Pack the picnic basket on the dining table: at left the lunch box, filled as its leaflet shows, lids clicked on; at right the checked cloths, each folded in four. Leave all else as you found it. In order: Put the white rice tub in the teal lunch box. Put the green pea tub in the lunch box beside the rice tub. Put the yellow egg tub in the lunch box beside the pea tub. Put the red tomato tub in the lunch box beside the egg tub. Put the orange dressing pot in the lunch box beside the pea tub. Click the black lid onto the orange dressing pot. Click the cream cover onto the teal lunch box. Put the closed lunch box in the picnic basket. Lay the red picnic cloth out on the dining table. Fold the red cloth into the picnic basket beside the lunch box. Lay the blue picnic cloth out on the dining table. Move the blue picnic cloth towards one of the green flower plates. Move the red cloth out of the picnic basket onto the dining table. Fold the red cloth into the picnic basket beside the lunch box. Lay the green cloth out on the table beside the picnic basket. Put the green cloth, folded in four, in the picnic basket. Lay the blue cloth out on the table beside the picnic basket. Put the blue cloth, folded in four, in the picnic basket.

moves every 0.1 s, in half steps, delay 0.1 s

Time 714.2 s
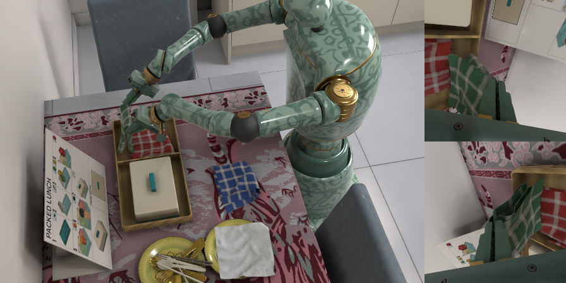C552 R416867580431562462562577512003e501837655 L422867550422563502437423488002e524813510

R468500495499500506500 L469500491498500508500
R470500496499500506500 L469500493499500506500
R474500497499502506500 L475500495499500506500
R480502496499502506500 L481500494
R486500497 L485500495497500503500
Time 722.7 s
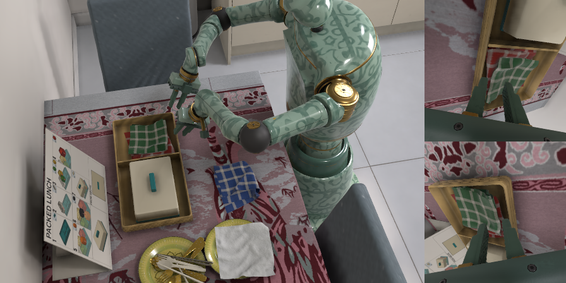C552 R462879589461586467587547518023e506843675 L468880559450586508414452483024e531807495

hold
hold
L509498488498498498503
L519498476497494493506
L528496463495492487500e512478484
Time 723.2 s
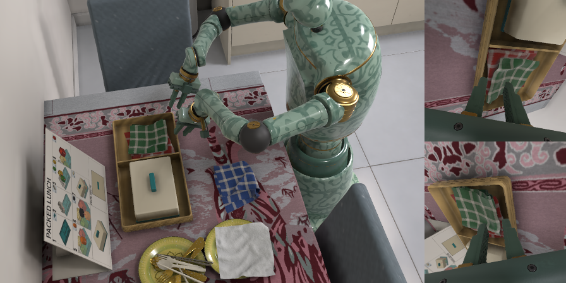C552 R462879589461586467587546518023e506843675 L469879557452588507413454482031e531806494

L537496451494490482500e517474479
L548494437492488480500e525472470
L559492425490484478504
L561496423491484476500
R502500500 L561500423493486476500
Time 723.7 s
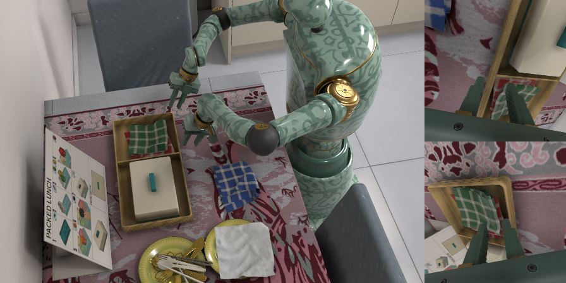C552 R462879589461586467587547518023e506844675 L481878541467594496409467475034e538799486

L559506425497488477500
L558512428498488479500
L556518430499490484500
L557526432503490486500
L555530434507492487500
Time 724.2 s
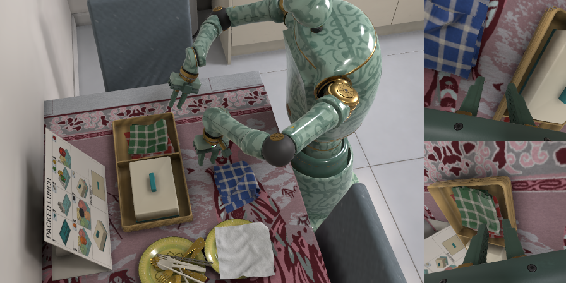C552 R462880589461586467587546518023e506844675 L495881521485599492408483466034e550800474

L554532436506492489500
L554532436506492489500
L552530437506492489500
L545526444506494491500
L538522455504494493500e545524479
